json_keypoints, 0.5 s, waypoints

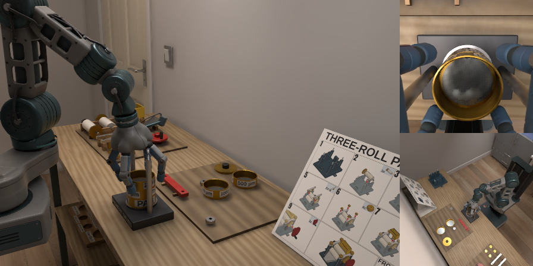R 411 -12 109, 18 0 -98, -69 -71 -13, 98, tips 0 -58 157, 58 0 158, 0 59 158, -57 0 158. Base. Camera 77 -904 562, 48 82 -33, 87 -50 1
{"arm": {"points": [389.5, -12.2, 227.0, 451.4, 30.2, 116.3, 370.0, -53.7, 101.4], "thumb": [0.0, -57.7, 157.4], "index": [57.7, 0.0, 157.6], "middle": [0.0, 59.1, 158.0], "ring": [-56.7, 0.0, 157.6]}, "base": [0.0, 0.0, 0.000]}

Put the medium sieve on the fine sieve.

{"arm": {"points": [389.6, -3.9, 353.1, 465.0, 34.5, 245.1, 372.9, -60.0, 229.0], "thumb": [0.0, -65.8, 157.1], "index": [66.2, 0.0, 157.4], "middle": [0.0, 65.7, 157.0], "ring": [-65.7, 0.0, 157.7]}}
